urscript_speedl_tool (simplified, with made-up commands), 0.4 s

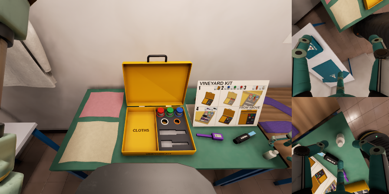R 656 590 221, 0 100 0, -86 0 -51, 67, tips 0 -42 147, 36 21 147, -36 21 146. L -455 110 221, 0 100 0, 100 0 0, 142, tips 0 82 147, 71 -41 147, -71 -41 147. Base. Head 0 46. Camera 708, 0 72 69, 100 0 0

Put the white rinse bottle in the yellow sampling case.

right: speedl(in_tool([0.000, -0.001, 0.044, 0.00, 0.00, 0.00]), a=5)
right: rq_move(152)
right: set_thumb([0.000, 0.012, 0.000])
right: set_index([-0.010, -0.005, 0.000])
right: set_middle([0.011, -0.009, 0.000])
left: speedl(in_tool([0.000, 0.000, 0.000, 0.00, 0.00, 0.00]), a=5)
left: rq_move(0)
left: set_thumb([0.000, 0.000, 0.000])
left: set_index([0.000, 0.000, 0.000])
left: set_middle([0.000, 0.000, 0.000])
set_base([0.000, 0.000, 0.000])
set_head([0.00, 0.00])
